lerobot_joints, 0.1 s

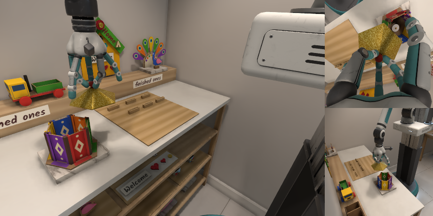R joints -15 42 102 0 37 14, 580 136 236, 0 0 -100, 100 1 0, 15, tips 0 -13 146, 89 -29 145, 9 13 146, -10 14 146, -89 -29 145. Torso joints 885. Base. Camera 138 480 435, 43 -78 -46, -86 -51 6
{"j1.pos": -14.6, "j2.pos": 41.7, "j3.pos": 101.7, "j4.pos": -0.2, "j5.pos": 36.6, "j6.pos": 14.4, "grip.pos": 9, "thumb_x.pos": 0.0, "thumb_y.pos": -13.1, "thumb_z.pos": 146.3, "index_x.pos": 89.1, "index_y.pos": -28.8, "index_z.pos": 144.7, "middle_x.pos": 9.2, "middle_y.pos": 12.7, "middle_z.pos": 146.2, "ring_x.pos": -10.0, "ring_y.pos": 13.9, "ring_z.pos": 146.2, "little_x.pos": -88.9, "little_y.pos": -28.8, "little_z.pos": 144.8, "t1.pos": 885.2, "forward.pos": 0.0, "left.pos": 0.0, "turn_left.pos": 0.0}

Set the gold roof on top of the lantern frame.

{"j1.pos": -19.3, "j2.pos": 43.6, "j3.pos": 96.2, "j4.pos": 0.5, "j5.pos": 40.5, "j6.pos": 17.0, "grip.pos": 0, "thumb_x.pos": 0.0, "thumb_y.pos": 1.8, "thumb_z.pos": 137.4, "index_x.pos": 89.2, "index_y.pos": -28.8, "index_z.pos": 144.7, "middle_x.pos": 0.3, "middle_y.pos": 1.8, "middle_z.pos": 138.3, "ring_x.pos": -1.0, "ring_y.pos": 2.1, "ring_z.pos": 138.3, "little_x.pos": -89.1, "little_y.pos": -28.7, "little_z.pos": 144.7, "t1.pos": 885.2, "forward.pos": 0.0, "left.pos": 0.0, "turn_left.pos": 0.0}
